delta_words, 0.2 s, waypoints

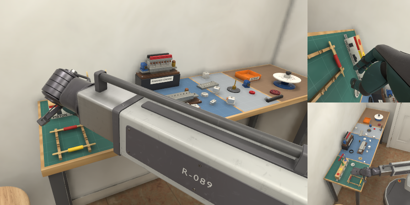R -235 384 603, 27 87 42, -69 -13 71, 19, tips 15 30 122, 24 65 123, 6 65 123, -8 31 79, -18 32 70. Base. Camera 475, 2 48 88, 100 -4 0

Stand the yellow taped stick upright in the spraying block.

R right 3 down 3 near 20 tipnear 6 cw 4 tipleft 5 open 1t500500500i500500500m500500500r500500500l500500500 B500500500
